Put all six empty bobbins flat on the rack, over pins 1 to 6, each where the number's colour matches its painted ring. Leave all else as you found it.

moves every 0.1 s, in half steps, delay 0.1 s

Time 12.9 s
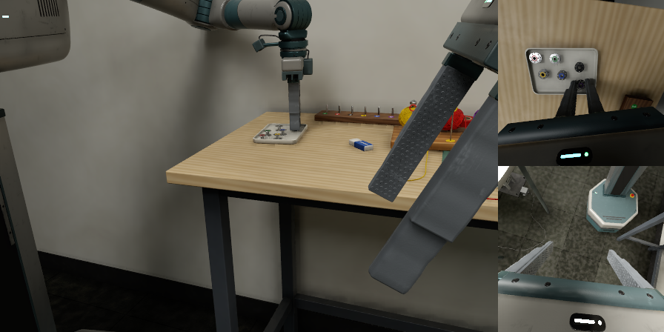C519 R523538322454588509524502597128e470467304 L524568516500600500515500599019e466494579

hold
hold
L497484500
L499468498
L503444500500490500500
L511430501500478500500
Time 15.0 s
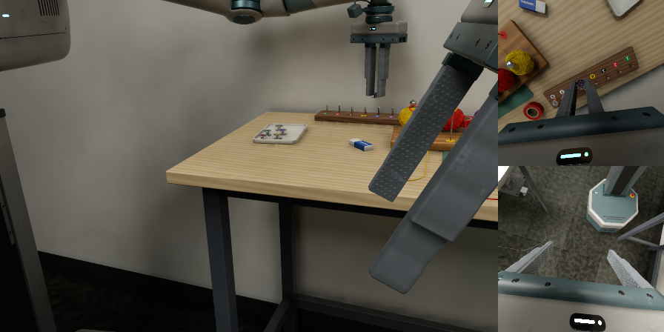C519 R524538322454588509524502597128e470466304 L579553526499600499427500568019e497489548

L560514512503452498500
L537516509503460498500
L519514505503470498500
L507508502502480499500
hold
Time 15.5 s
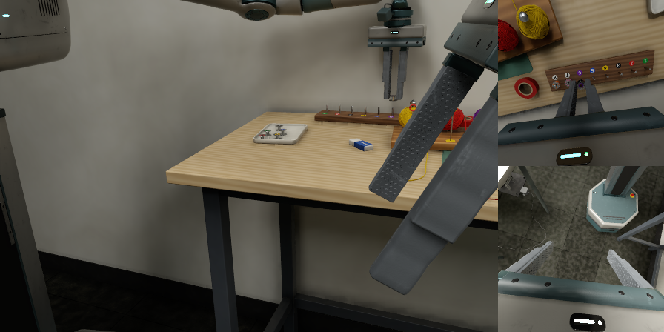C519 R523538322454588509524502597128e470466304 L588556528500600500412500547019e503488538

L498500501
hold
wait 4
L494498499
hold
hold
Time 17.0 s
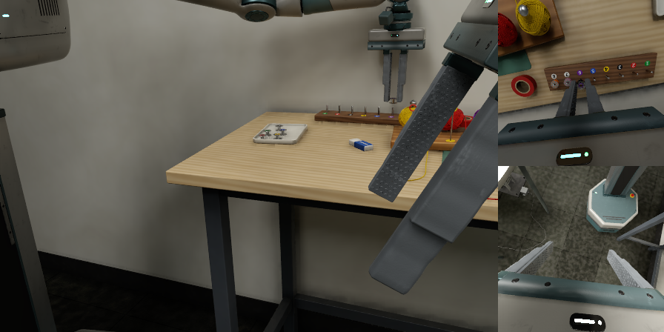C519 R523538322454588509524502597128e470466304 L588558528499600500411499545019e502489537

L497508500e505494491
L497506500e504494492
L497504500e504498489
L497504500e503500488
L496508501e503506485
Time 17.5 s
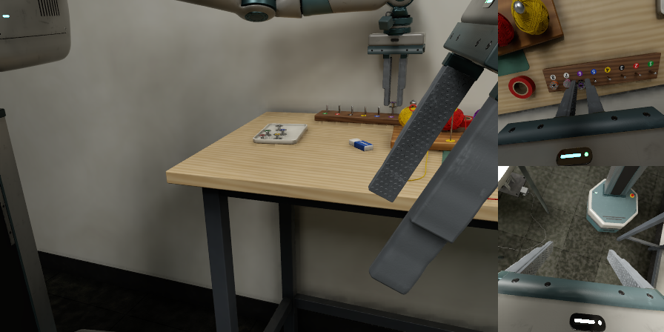C519 R523538322454588509524502597128e470466304 L588560528500600500411500545019e503489537

L496510501e503506485
L497512500e503504485
L497512500e505502483
L497512500
R497498500 L497510500
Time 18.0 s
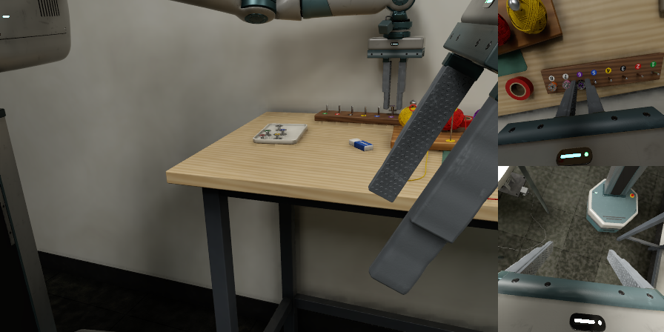C519 R523538322454588509524502597128e470466304 L588562528499600500411500545019e503490536

L496510498
L496508498
L497506500
hold
L496500501
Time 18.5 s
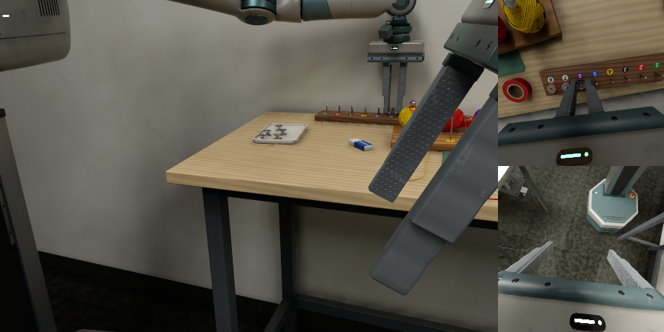C519 R523538321454588509524502597128e470466304 L588565528499600500411500545019e503491536

hold
hold
hold
hold
L497498500500500500510
L497498500500500500504
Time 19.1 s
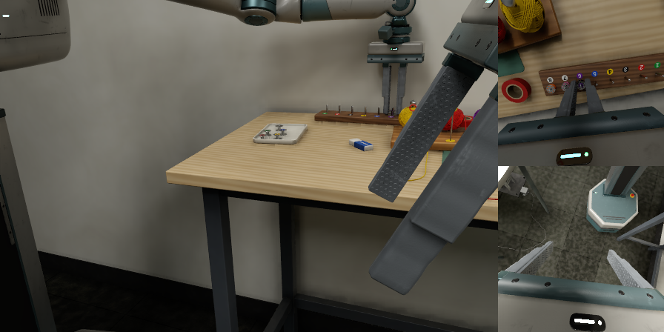C519 R523538321454588509524502597128e470466304 L588565528499600500411500545019e503491536

L497488500
L497470500
L485450497499502498500
L464438490499504498500
L432442482499508498503
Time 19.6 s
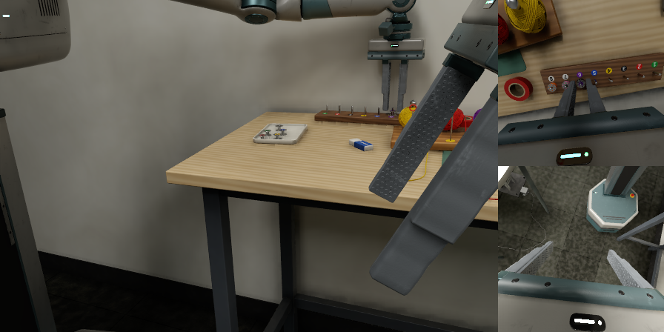C519 R524538321454588509524502597128e470466304 L587560528500600500411500545023e501490540

L401458474500510500500
L377476466501512502500
L365488463500512503500e429520588
L361496462498512501500
L358498461497512502500
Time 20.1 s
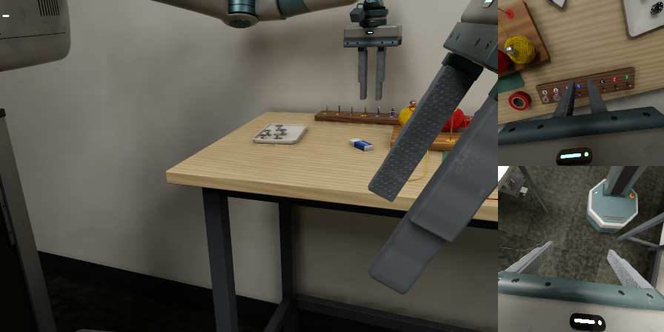C519 R523538322454588510524502597128e470467304 L567554522501600501414500551026e487493559

L357500460497512502500
L357498460498512504500
L357500460500512503500
L357500460500512503500
L362506460498512504500e452498540
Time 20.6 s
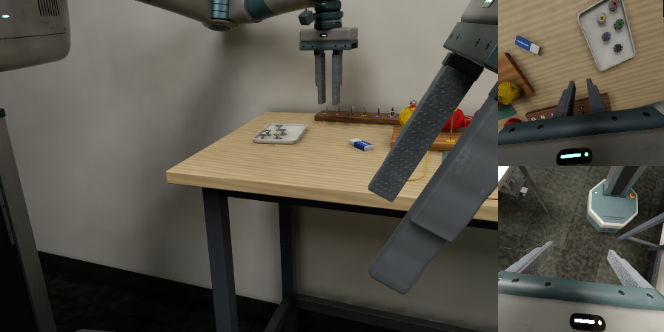C519 R523538322454588510524502597128e470467304 L539554515501600501419501558026e474495572

L372516463498512504500
L393530470498512504500
L419542477500512503500
L448544485498512501500
L471538492498510501500
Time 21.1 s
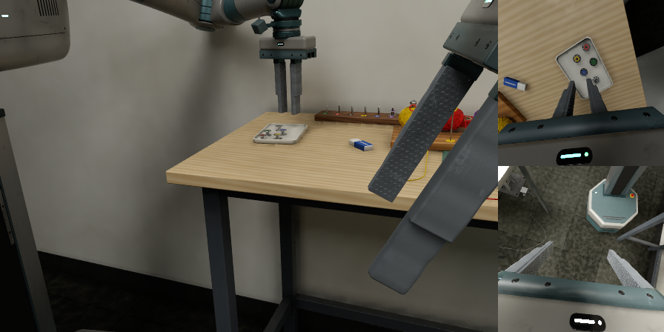C519 R523538322454588509524502597128e470467305 L517559509500600501424500565026e467496577

L485526497
hold
L496504498500502500500
hold
hold
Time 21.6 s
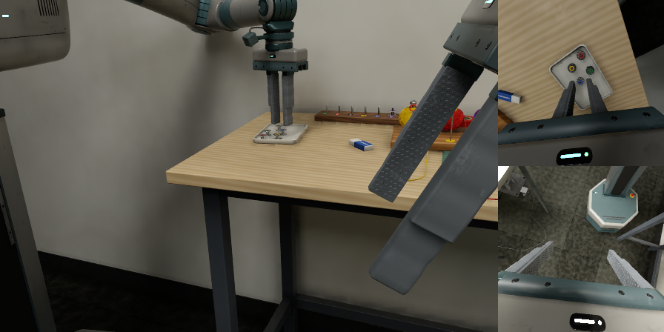C519 R523538322454588509524502597128e470467304 L515563508500600500426500568026e466497577

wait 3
L500498500
hold
hold
L500498500
hold
hold
L498514501
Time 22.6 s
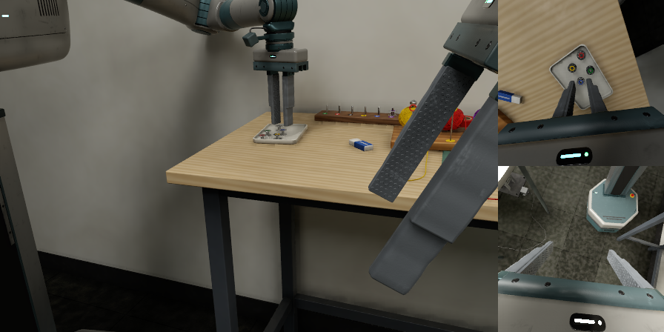C519 R523538322454588509524502597128e470466304 L515563508500600500427500568026e466497577

L498528501
L498532501
L499524498
L499512498
hold
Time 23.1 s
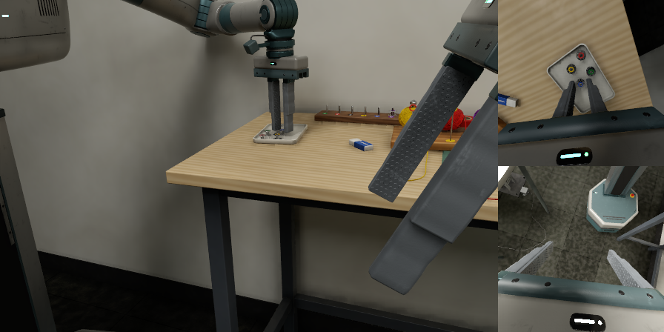C519 R523538322454588509524502597128e470466304 L515568508500600500427500568026e465499577

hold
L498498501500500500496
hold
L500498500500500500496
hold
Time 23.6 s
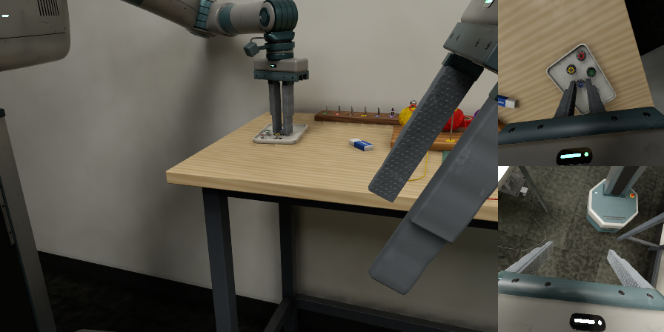C519 R523538322454588509524502597128e470466304 L515568508500600500427500568020e465499577

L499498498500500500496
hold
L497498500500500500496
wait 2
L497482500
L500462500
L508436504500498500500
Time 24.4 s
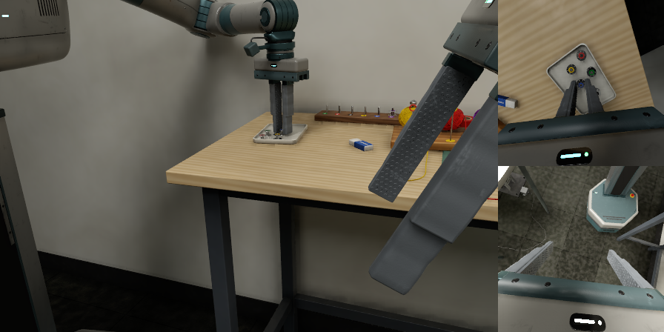C519 R523538322454588509524502597128e470467304 L515567508500600500427500568019e465498577

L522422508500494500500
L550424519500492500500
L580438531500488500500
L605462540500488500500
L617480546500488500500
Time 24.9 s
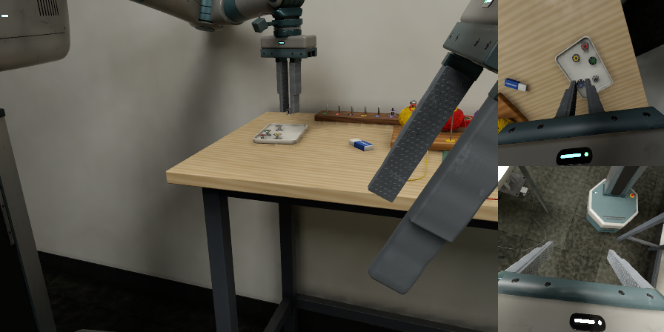C519 R523538321454588509524502597128e470466304 L526553512499600500423500564019e470494575

L623490546502488499500e550496461
L624496548502488499500e554496455
L623498546502488496500e557496450
L624498548502488496500e559494446
L624498548502488496500
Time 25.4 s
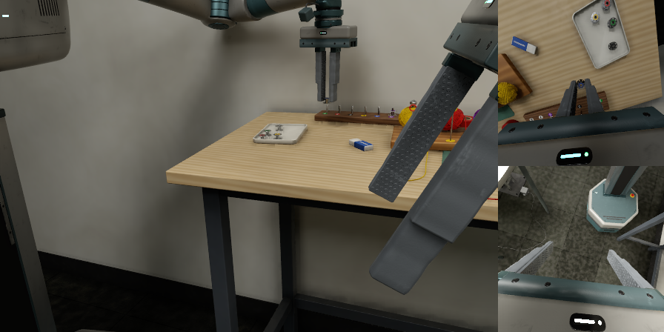C519 R523538322454588509524502597128e470466304 L549552521499600499418499558019e480493567

L623500546502488496500
L616504544502488499500
L605508540503488498500
L586516532503488498500
L565522525502488496500
